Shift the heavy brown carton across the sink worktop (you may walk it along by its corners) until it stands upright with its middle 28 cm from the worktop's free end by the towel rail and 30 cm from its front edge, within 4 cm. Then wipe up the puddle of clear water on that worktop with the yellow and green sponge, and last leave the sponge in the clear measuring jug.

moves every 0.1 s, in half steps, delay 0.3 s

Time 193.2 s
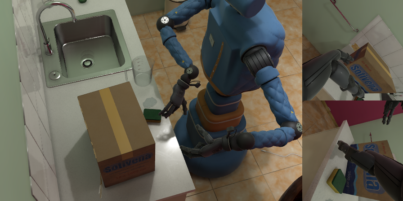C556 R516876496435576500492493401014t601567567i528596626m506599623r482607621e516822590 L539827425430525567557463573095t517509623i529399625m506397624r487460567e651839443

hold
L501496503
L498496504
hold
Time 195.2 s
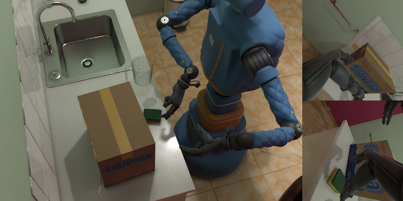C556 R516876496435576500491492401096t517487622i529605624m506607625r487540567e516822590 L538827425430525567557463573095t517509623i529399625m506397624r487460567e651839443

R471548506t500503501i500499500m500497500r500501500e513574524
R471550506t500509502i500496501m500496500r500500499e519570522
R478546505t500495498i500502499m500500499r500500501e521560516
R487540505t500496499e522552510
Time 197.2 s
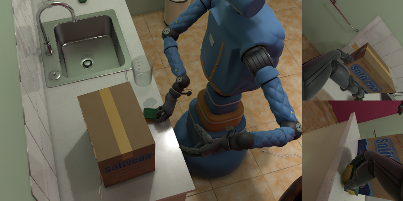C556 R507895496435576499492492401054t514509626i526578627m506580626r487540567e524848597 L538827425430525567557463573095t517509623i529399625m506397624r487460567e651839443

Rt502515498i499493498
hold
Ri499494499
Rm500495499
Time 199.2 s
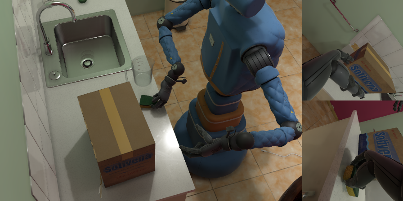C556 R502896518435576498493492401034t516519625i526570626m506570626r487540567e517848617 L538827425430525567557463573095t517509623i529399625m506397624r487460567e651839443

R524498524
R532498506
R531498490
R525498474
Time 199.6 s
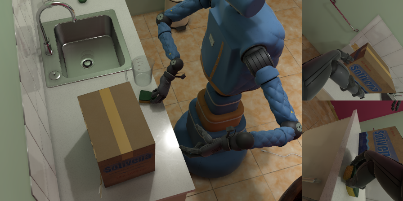C556 R501896525436576498493492401034t516519625i526570626m506570626r487540567e516849625 L538827425430525567557463573095t517509623i529399625m506397624r487460567e651839443

R518498466e505500460
R514498465
R512498464
R515496463
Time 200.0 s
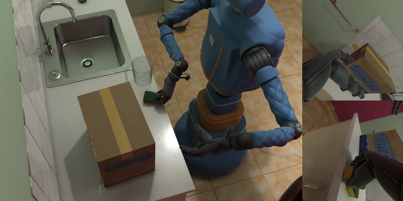C556 R507896522436576499493492401034t516519625i526570626m506570626r487540567e518851622 L538827425430525567557463573095t517509623i529399625m506397624r487460567e651839443

R514496465
R514498465
R512498468
R510498483
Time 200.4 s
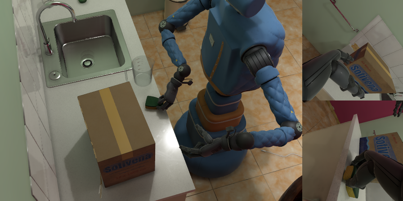C556 R510896513435576499493493401034t516519625i526569626m506570626r487540567e520851613 L538827425430525567557463573095t517509623i529399625m506397624r487460567e651839443

R504498495
hold
hold
R501468503e488482497
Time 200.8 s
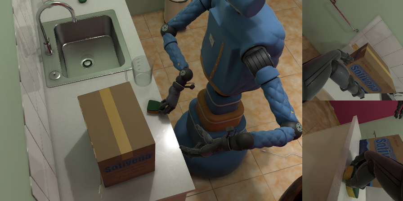C556 R512896508436576499493493401034t516519625i526569626m506570626r487540567e522852607 L538827425430525567557463573095t517509623i529399625m506397624r487460567e651839443

R501438503499502497500e480470495
R496414509497510492500t501509499e479468497
R490404517493516486500e479470502
R487408523490522482500e482474505 L503496503
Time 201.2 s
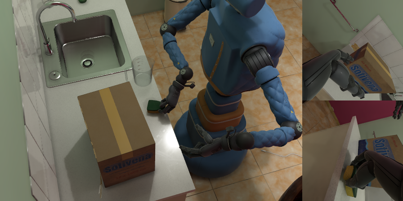C556 R512892507436577499493492401034t516519625i526569626m506570626r487540567e521850607 L538827425430525567557463573095t517509623i529399625m506397624r487460567e651839443

R486418526489524480500
R483422527489524477500
R481424531488524474500
R480424535488524474500
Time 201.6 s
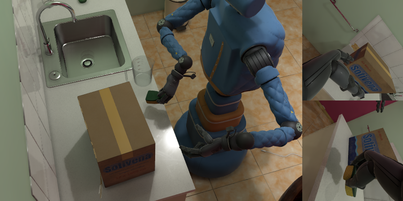C556 R511875510443582502482489402034t516519625i526569626m506570626r487540567e517844607 L538827425430525567557463573095t517509623i529399625m506397624r487460567e651839443

R478424538490522473500
R479430541488520473500
R476436546488518473500e486482526
R474444552489516471500e482478538
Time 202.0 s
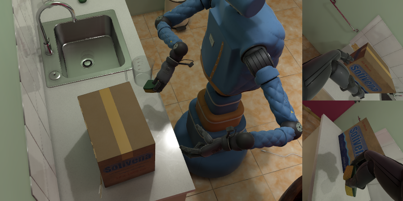C556 R506857518463593502460486410034t516519625i526569626m506570626r487540567e514841610 L538827425430525567557463573095t517509623i529399625m506397624r487460567e651839443

R470448555487516470500e479470550
R468458560485514471500e484480559
R467466566485512471500
R467476573483512470500
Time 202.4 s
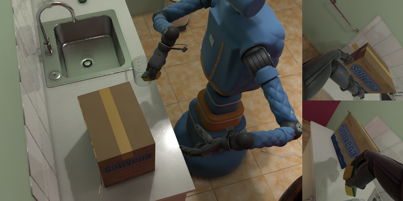C556 R501845527484599498446489417034t516519625i526569626m506570626r487540567e511837616 L538827425430525567557463573095t517509623i529399625m506397624r487460567e651839443

R464484578483510470500
R462494584483508470500
R462500584482506472500
R468504574484506477500
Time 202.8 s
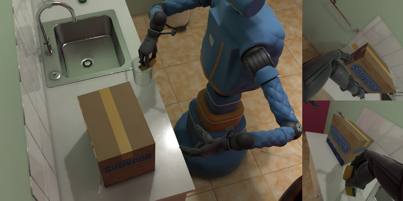C556 R494838541506599486436493424034t516519625i526569626m506570626r487540567e509836630 L538827425430525567557463573095t517509623i529399625m506397624r487460567e651839443

R477502555488504483500
R488500530493502492500
hold
hold
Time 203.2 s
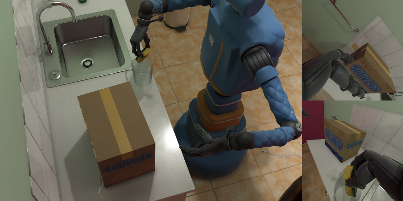C556 R487839557524593473431496427034t516519625i526569626m506570626r487540567e513840646 L538827425430525567557463573095t517509623i529399625m506397624r487460567e651839443

hold
hold
R503502503
R503524503
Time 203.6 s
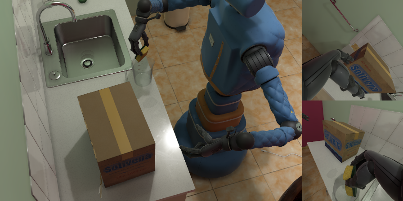C556 R486839559525592471431496428034t516519625i526569626m506570626r487540567e515841649 L538827425430525567557463573095t517509623i529399625m506397624r487460567e651839443

R501548503
R501560503
R504562502
R504560502
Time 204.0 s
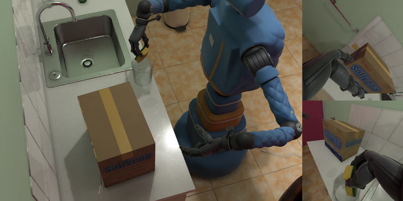C556 R486843559525592471431496428034t516519625i526569626m506570626r487540567e515843650 L538827425430525567557463573095t517509623i529399625m506397624r487460567e651839443

R503556503
R501550503
R501540503500500500500
R501522503
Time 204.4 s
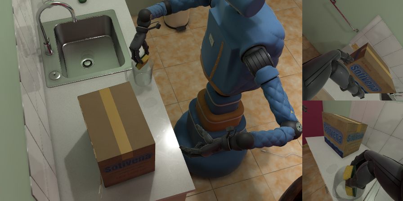C556 R486856559525592471431496428034t516519625i526569626m506570626r487540567e520849652 L538827425430525567557463573095t517509623i529399625m506397624r487460567e651839443

hold
hold
hold
Rt501488499i501509500m500509499
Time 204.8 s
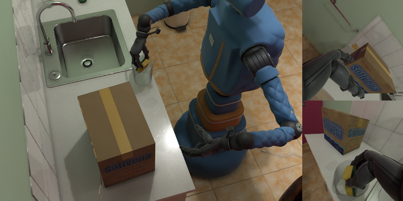C556 R486864559525592471431497428034t516519625i526569626m506570626r487540567e523853654 L538827425430525567557463573095t517509623i529399625m506397624r487460567e651839443

Rt501484499i501510500m500509500
Rt501487499i501510500m500510500
Ri501510499m500511499
Ri501510499m500510499
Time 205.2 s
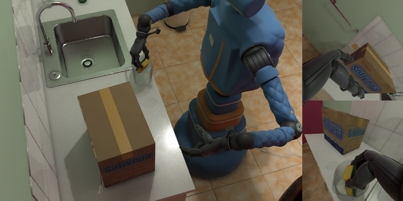C556 R486864559525592471431497428045t516513625i526575626m506575625r487540567e523853654 L538827425430525567557463573095t517509623i529399625m506397624r487460567e651839443

Ri501508499m500508499
hold
hold
hold
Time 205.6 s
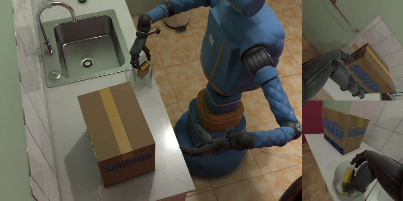C556 R486864559525592471431497428067t517504624i527587625m506587625r487540567e523853654 L538827425430525567557463573095t517509623i529399625m506397624r487460567e651839443

hold
hold
R503494503
R503468503
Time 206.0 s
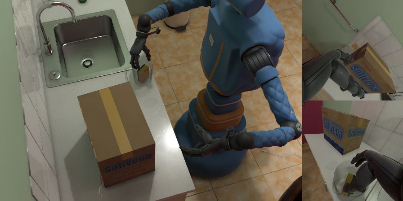C556 R486864559525592471431497428070t517503624i527590625m506590624r487540567e523853654 L538827425430525567557463573095t517509623i529399625m506397624r487460567e651839443

R506438505501500503500
R524418520510500511500
R543412535517500521500
R555416543521500525500
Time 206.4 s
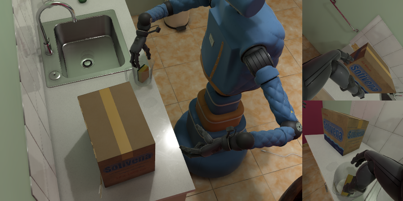C556 R486859559525592471431496428070t517503624i527590625m506590624r487540567e523852653 L538827425430525567557463573095t517509623i529399625m506397624r487460567e651839443

R559424545523500526500
R550438540520500523500
R537454530517500516500
R520474518509500509500
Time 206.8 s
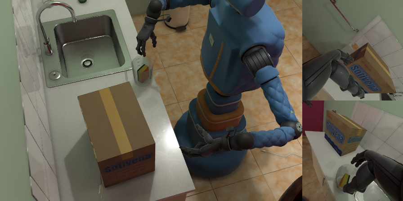C556 R495842567510598484431495427070t517503624i527590625m506590624r487540567e517842655 L538827425430525567557463573095t517509623i529399625m506397624r487460567e651839443

hold
hold
hold
hold
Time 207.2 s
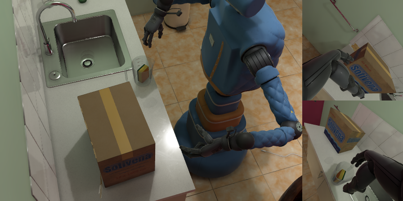C556 R501834572499600493432494427070t517503624i527590625m506590624r487540567e513834656 L538827425430525567557463573095t517509623i529399625m506397624r487460567e651839443

hold
hold
hold
hold
